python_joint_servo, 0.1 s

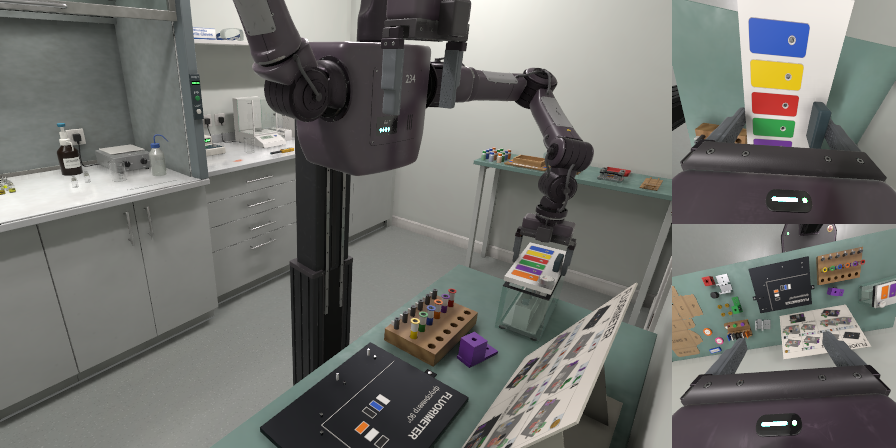R joints -5 147 32 108 -84 60 132, 391 -265 587, 0 0 -100, 0 100 0, 110. L joints 90 64 -117 110 -63 -9 54, 398 299 156, 0 -1 -100, 98 18 0, 105. Torso joints 927. Base. Camera 721 -722 639, -67 63 -38, 68 73 2
right.servo_j([-0.079, 2.562, 0.560, 1.891, -1.465, 1.039, 2.299])
right.gripper.move(0.110)
left.servo_j([1.564, 1.118, -2.047, 1.923, -1.105, -0.166, 0.946])
left.gripper.move(0.105)
torso.move(0.927)
base.move(0.000, 0.000, 0.000)

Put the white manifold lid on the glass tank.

right.servo_j([-0.080, 2.562, 0.560, 1.890, -1.464, 1.039, 2.299])
left.servo_j([1.561, 1.115, -2.047, 1.916, -1.103, -0.163, 0.940])
left.gripper.move(0.095)
